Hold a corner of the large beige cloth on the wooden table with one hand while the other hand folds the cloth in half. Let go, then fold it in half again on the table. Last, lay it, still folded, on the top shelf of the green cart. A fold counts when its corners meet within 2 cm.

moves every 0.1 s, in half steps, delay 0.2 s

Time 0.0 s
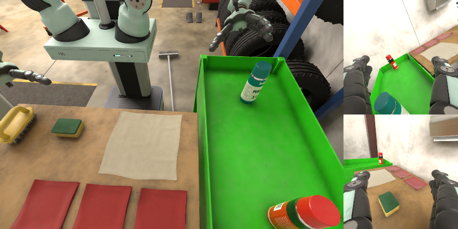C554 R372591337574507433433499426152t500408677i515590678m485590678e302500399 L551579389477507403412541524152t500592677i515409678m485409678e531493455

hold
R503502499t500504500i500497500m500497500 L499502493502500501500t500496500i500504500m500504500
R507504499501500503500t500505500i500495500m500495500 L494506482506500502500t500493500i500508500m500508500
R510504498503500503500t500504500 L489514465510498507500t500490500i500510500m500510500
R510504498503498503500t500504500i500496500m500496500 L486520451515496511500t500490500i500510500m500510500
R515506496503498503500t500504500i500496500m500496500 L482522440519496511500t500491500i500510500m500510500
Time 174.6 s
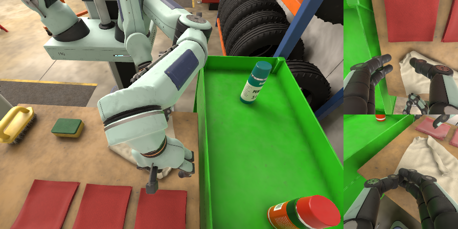C554 R484630345533570437411500454000t500497673i515504677m485503676e437523451 L490618290516598506401516504045t500534676i515467678m485467678e507564368

hold
hold
hold
hold
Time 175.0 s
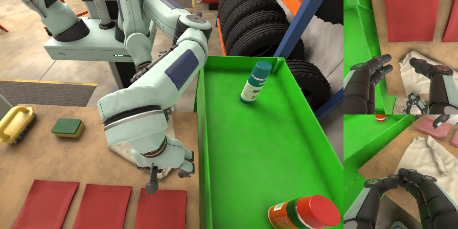C554 R484630345533570437411500454000t500497673i515504677m485503676e437523451 L490618290516598506401516504045t500534676i515467678m485467678e507564368

hold
hold
hold
hold
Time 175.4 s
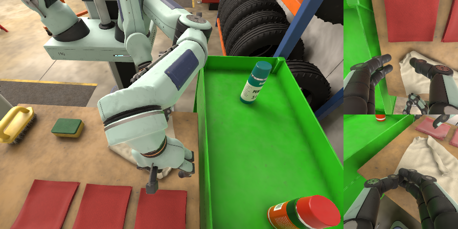C554 R484630345533570437411500454000t500497673i515504677m485503676e437523451 L490618290516598506401516504045t500534676i515467678m485467678e507564368

hold
hold
hold
hold
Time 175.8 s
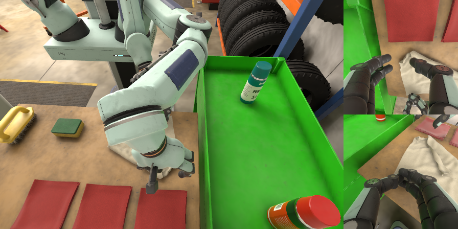C554 R484630345533570437411500454000t500497673i515504677m485503676e437523451 L490618290516598506401516504045t500534676i515467678m485467678e507564368

hold
hold
hold
hold
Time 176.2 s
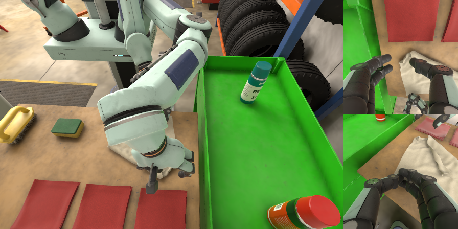C554 R484630345533570437411500454000t500497673i515504677m485503676e437523451 L490618290516598506401516504045t500534676i515467678m485467678e507564368

hold
hold
hold
hold
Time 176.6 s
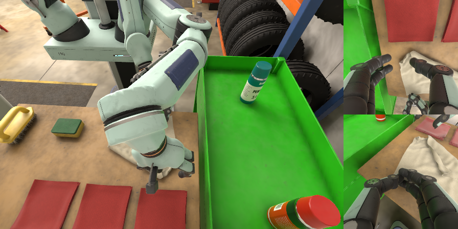C554 R484630345533570437411500454000t500497673i515504677m485503676e437523451 L490618290516598506401516504045t500534676i515467678m485467678e507564368

hold
hold
hold
hold
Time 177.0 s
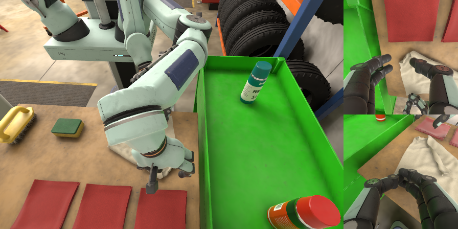C554 R484630345533570437411500454000t500497673i515504677m485503676e437523451 L490618290516598506401516504045t500534676i515467678m485467678e507564368

hold
hold
hold
hold
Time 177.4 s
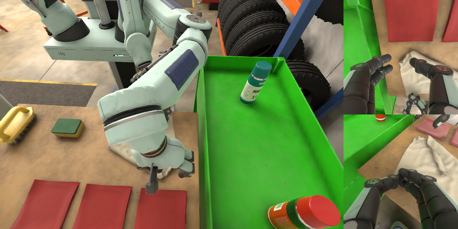C554 R484630345533570437411500454000t500497673i515504677m485503676e437523451 L490618290516598506401516504045t500534676i515467678m485467678e507564368

hold
hold
hold
hold
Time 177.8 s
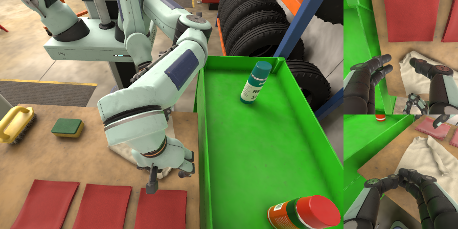C554 R484630345533570437411500454000t500497673i515504677m485503676e437523451 L490618290516598506401516504045t500534676i515467678m485467678e507564368

hold
hold
hold
hold
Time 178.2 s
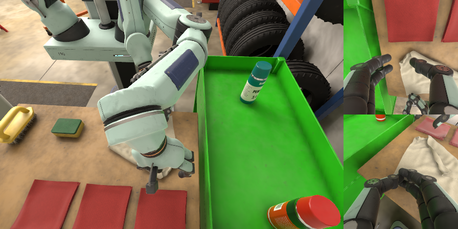C554 R484630345533570437411500454000t500497673i515504677m485503676e437523451 L490618290516598506401516504045t500534676i515467678m485467678e507564368

hold
hold
hold
hold
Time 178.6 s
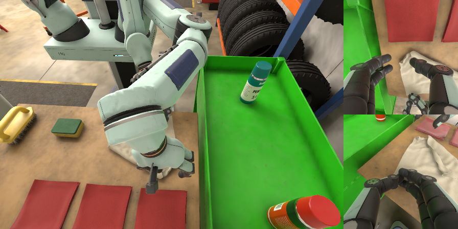C554 R484630345533570437411500454000t500497673i515504677m485503676e437523451 L490618290516598506401516504045t500534676i515467678m485467678e507564368

hold
R500512504 L503504503
R500506504 L507508509
R502496501 L513512521
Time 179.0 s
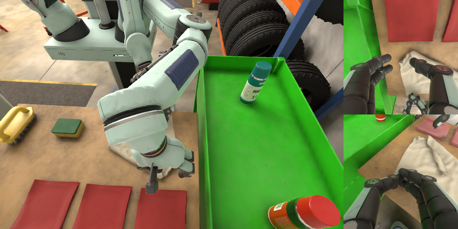C554 R484630345533570437411500454000t500497673i515504677m485503676e437523451 L490618290516598506401516504045t500534676i515467678m485467678e507564368

R505488493 L517516527e535516524
R511486481 L521520533e539518525
R513494471 L521522533e538518527
R512502472 L520520530e532516522
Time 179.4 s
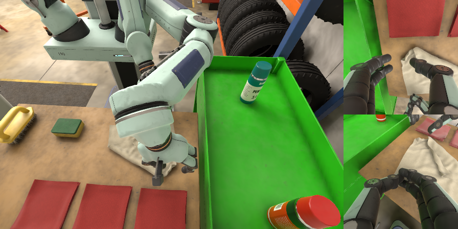C554 R485628344533571437411500454000t500497673i515504677m485503676e436521450 L493620294516598506401516504045t500534676i515467678m485467678e512566371

R509508480 L519518528
R507512490t500513493i500488494m500488494 L513512521
R502520496t500508495i500492496m500493496 L507510514
R501516498t500503498i500496498m500497498 L502508505
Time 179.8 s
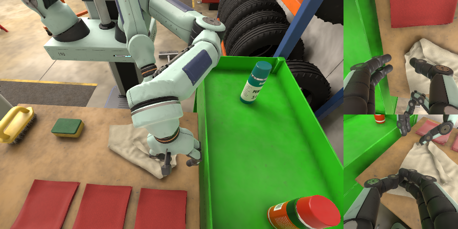C554 R488629339533571437411500454000t500497673i515504677m485503676e435521443 L497624300516598506401516504045t500534676i515467678m485467678e520569377

R500516500t500513492i500488494m500489495 L502508501
Rt500521487i500482490m500483492 L501514498
R499516502t500521488 L501520498
L501522498
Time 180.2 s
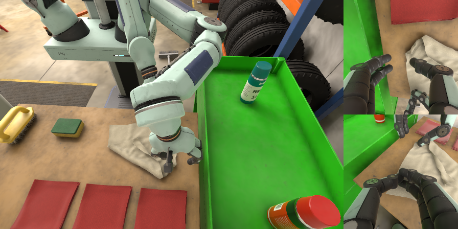C554 R488630338533570437411500454000t500497673i515504677m485503675e436523442 L498626302516598506401516504045t500534676i515467678m485467678e521570378

Ri500482491m500483492 L500518496
L502512490
L504506486
L504502485
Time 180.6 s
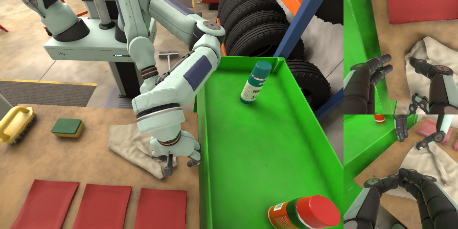C554 R488630338533570437411500454000t500497673i515503676m485503675e436523442 L498630301516598506401516504045t500534676i515467678m485467678e521573378

L505502483e485510489
L503502482t500500501
L503502482
L506502481
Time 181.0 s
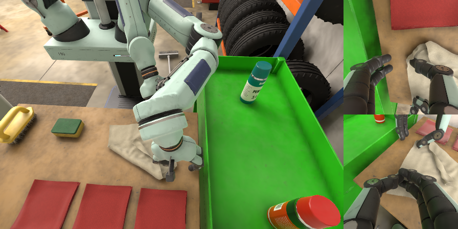C554 R488630338533570437411500454000t500497673i515503676m485503675e436523442 L499630298516599507401516504044t500534676i515467678m485467678e518574376

L506502481
L503504482t500501500
L503504482
L506504481
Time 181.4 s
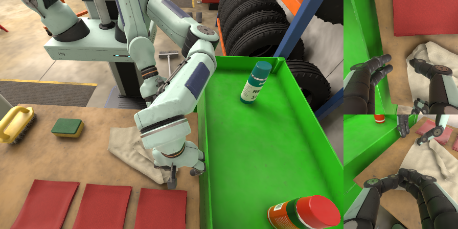C554 R488630338533570437411500454000t500497673i515503676m485503675e436523442 L500630294516599507401516504044t500534677i515467678m485467678e515574374

L506504481
L504504480t500501500
L504504480
L504502480
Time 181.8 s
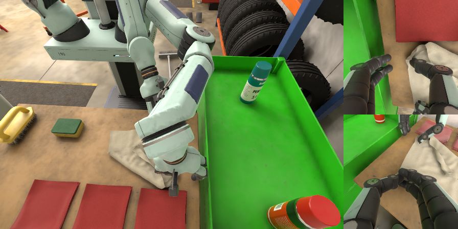C554 R488630338533570437411500454000t500497673i515503676m485503675e436523442 L500630291516599507401515505044t500534676i515467678m485467678e511574372

L504504480
L504504480
L504502480e478504491
L503500482
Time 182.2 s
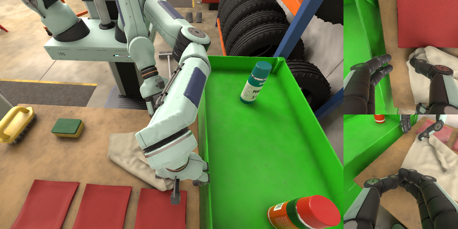C554 R488630338533570437411500454000t500497673i515503676m485503675e436523443 L501630287516599507401515505045t500534676i515467678m485467678e507573369

L503496484t500501501
L500486489
L497474497t500499500
Rt500518490i500484492m500485493 L489466506
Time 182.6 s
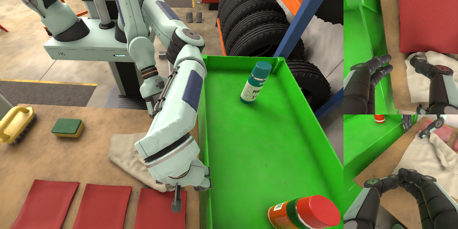C554 R488630338533570437411500454000t500497673i515503676m485502675e436523443 L502630284516599507401516504046t500535677i515467678m485467678e502573366

Rt500512493i500489494m500490496 L481462514
Rt500507496i500493496m500495498 L473460521
Rt500501499i500498499m500499500 L469462526
Rt500495501i500503501m500504502 L475470522
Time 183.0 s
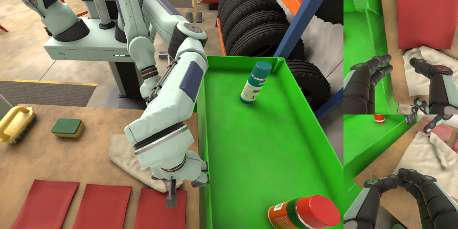C554 R488630338533570437411500454000t500497673i515503677m485503675e436523443 L499622285516598506401516504045t500535677i515467678m485467678e504569367

Rt500495502i500503501m500505503 L483480514e506490502
Rt500495502i500503501
L497500501
Rm500506503
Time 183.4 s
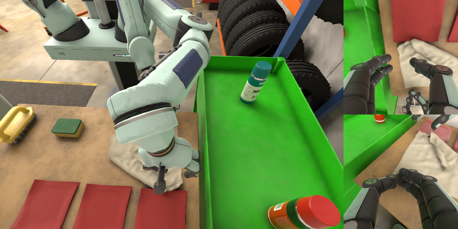C554 R488630338533570437411500454000t500494673i515505677m485503675e436523443 L494616289517598506401516504045t500535677i515467678m485467678e508565369

Rt500496501
hold
R499510502t500495501 L503504499499496502500
R499502502t500496501 L503506499498490506500
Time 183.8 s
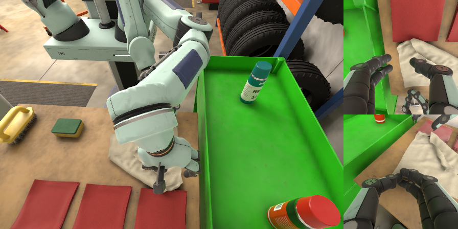C554 R488630338533570437411500454000t500493673i515507678m485503675e436523443 L494616290516598506401516504045t500535677i515467678m485467678e508565369

R499492497i500499500m500506503 L505512498496482509500
R502482490t500504498i500496498m500502501 L505516498494474513500
R511480481t500515493i500488494m500491495 L505518498494470515500
R516486472t500524487i500481490m500481490 L505518498494468515500
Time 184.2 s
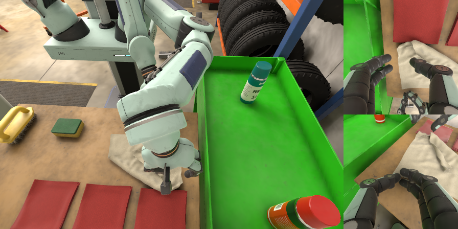C554 R488630338533571437411500454000t500489674i515507678m485507677e435522442 L494618289512599506401512497045t500535677i515467678m485467678e509566369

R518492464t500519489i500484492m500484492 L505516498494468515500e522522516
R518500464t500512494i500489495m500490496 L504512500496468515500
R513508475t500506497i500494497m500495498 L504508500496470515500
R508512486t500501500i500498500m500500501 L505504498497470516500
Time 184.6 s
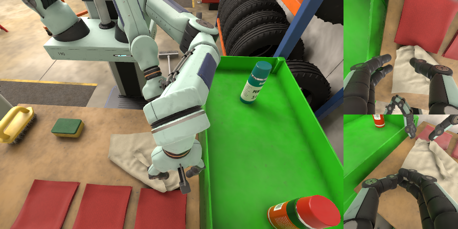C554 R491626333533571437411500454000t500495672i515503676m485504675e432520434 L495621289501600503403502474045t500535677i515467678m485467678e513569372

R502518494t500495502i500503501m500504502 L505502498497468516500
R501518498t500495502i500503501m500504502 L507500499499468517500
R500514500 L507500499499470517500
R499510502t500503499i500497499m500498499 L507500499500470515500e516510513
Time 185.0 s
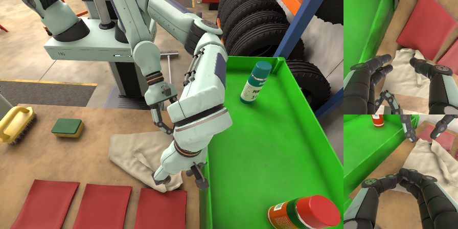C554 R493630329532571437411500454000t500492673i515505677m485506677e431523428 L496623288488599499414489450045t500535677i515467678m485467678e517570375

R500512500t500515493i500488495m500489495 L505502498502470516500
Rt500524487i500481490m500481491 L505502498503470519500
R501510503t500522487i500482490m500481491 L507502499503470519500
Rt500521489 L509502499506470518500
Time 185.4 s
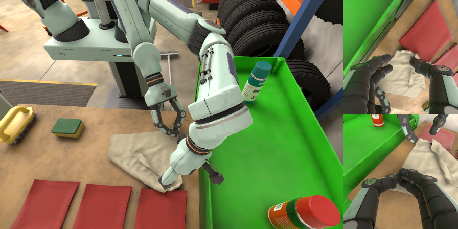C554 R493630328533570437411500454000t500494673i515504676m485505676e432524429 L497623288476597495429480432045t500535677i515467678m485467678e520572378

Ri500483491 L507502499506470518500e511514511
L510502498506470518500
Rt500520489i500482491m500482492 L509502499507470518500
L510500498509472519500
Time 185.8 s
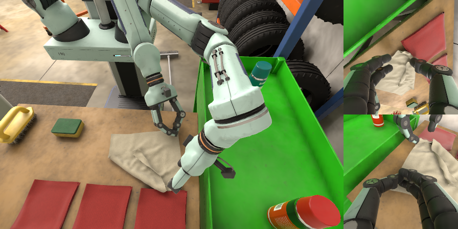C554 R493630329533570437411500454000t500496673i515504676m485504676e432525429 L498623288465593492449474418045t500535677i515467678m485467678e523573380

Rt500521488 L510500498509472519500
Rm500481491 L510502498509472519500
Rt500521488 L511504500509472519500
L511504500509474519500
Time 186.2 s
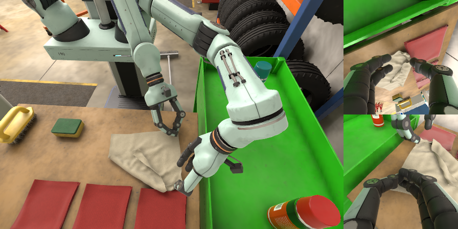C554 R493630329533570437411500454000t500497673i515504676m485504676e432524429 L500623287455588489472474408045t500535677i515467678m485467678e525574382

L512506498511474520500
R501510503 L513508499513474521500
L513508499513474521500
L511506500512476518500
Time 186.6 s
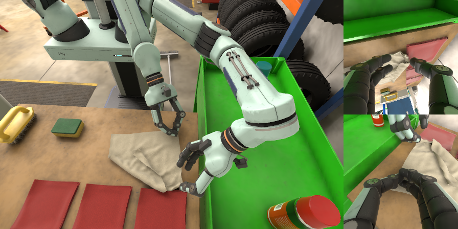C554 R493630329533570437411500454000t500497673i515504677m485504676e432524429 L502623287445582486494479402045t500535677i515467678m485467678e527576384

L509504499509482515500
L504504500507490509500
L503502499
hold
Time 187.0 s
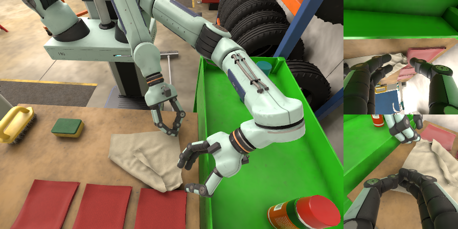C554 R493630329533570437411500454000t500497673i515504677m485504676e432524429 L504624287437576483511487401045t500535677i515467678m485467678e528578385

L500500500500500500500
hold
R501508503
R501502503 L497498497501498498500e499504502
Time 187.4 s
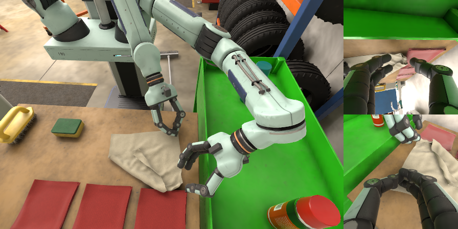C554 R493630329533570437411500454000t500497673i515504677m485504676e432524429 L504624287437576483512488401045t500535677i515467678m485467678e527578385

R499494502 L494492493501494492500e503500499
R498480499503504499500 L490484487504490486500
R498470495504508495500 L486476481506486481500
R499476493508514491500 L483474480507484479500
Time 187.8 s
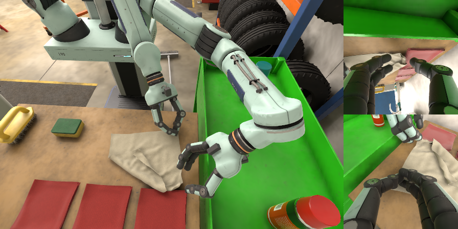C554 R493629329532571437411500454000t500497673i515504677m485504677e431524429 L503624286440578482515489402045t500535677i515467678m485467678e528578385

R498490490510520487500 L483476480507484479500
R498494488513526486500t500519489i500483491m500483491 L489482485504488485500
R498498490513528484500t500513493i500488494m500488494 L491488490502492490500
R497500488513528484500t500508496i500492497m500493497 L495496496
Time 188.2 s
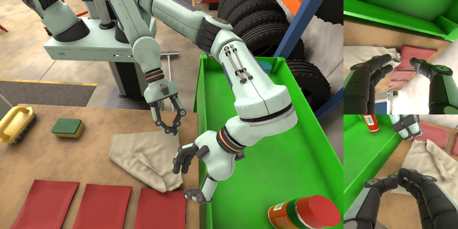C554 R493625327531572438407508463000t500497673i515504677m485504677e427520425 L501619282453586481523491403045t500535677i515467678m485467678e527572384

R497502488515528485500t500502499i500497499m500497499e478502460 L498498499501498498500
R497500488515528485500t500496501i500501501m500502501e473502456
R496500485513528484500t500496501i500502500e476504459
R498500488513528484500e478506465
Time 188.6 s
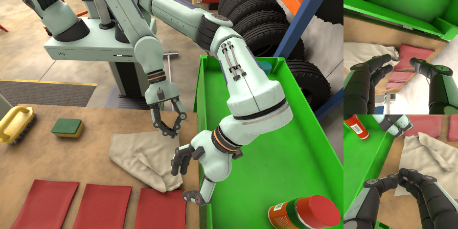C554 R492625325526575440404521484000t500495674i515505677m485505677e424520418 L500618281457588480527491404045t500535677i515467678m485467678e526569383

R498498488513528484500e478508465 L500498500
R497500488513528484500m500501500e478510465
R496500485514528482500e478510465
R497500486514526482500i500499500e477512466
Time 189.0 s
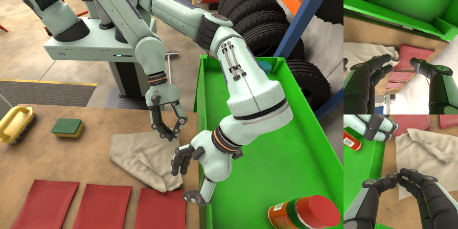C554 R492625323523578442406533507000t500492675i515507677m485506678e419521410 L500618281457588480527491404045t500535677i515467678m485467678e526569383

R497502488513526484500t500500501e479514467
R497502488515528485500t500510496i500492497m500492497e478516469
R497500488513528484500t500519489i500484492m500484492e478516469
R497502488513528484500t500521487i500482491m500482491e478518471
